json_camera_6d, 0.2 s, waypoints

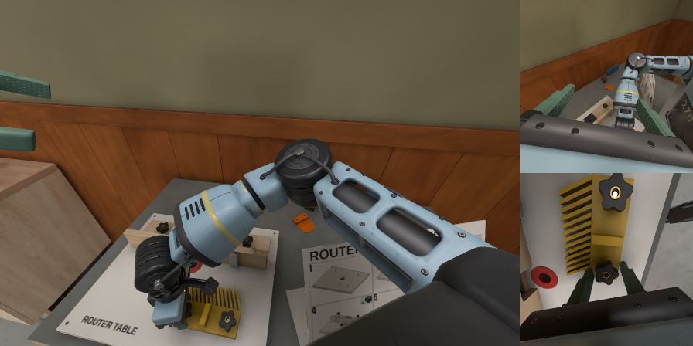R -181 330 461, 0 82 57, 15 57 -81, 47. L -262 -71 217, 74 2 67, 49 65 -57, 110. Base. Camera 592, 0 -82 -57
{"right": {"position": [-0.181, 0.330, 0.461], "rotation": [0.988, -0.087, 0.126, 0.153, 0.568, -0.809], "gripper": 0.047}, "left": {"position": [-0.262, -0.071, 0.217], "rotation": [0.452, -0.756, -0.474, 0.494, 0.654, -0.572], "gripper": 0.110}, "base": [0.000, 0.000, 0.000]}

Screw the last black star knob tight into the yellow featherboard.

{"right": {"position": [-0.182, 0.330, 0.461], "rotation": [0.982, -0.107, 0.155, 0.189, 0.564, -0.804], "gripper": 0.047}, "left": {"position": [-0.262, -0.071, 0.217], "rotation": [0.452, -0.756, -0.474, 0.494, 0.655, -0.572], "gripper": 0.110}, "base": [0.000, 0.000, 0.000]}
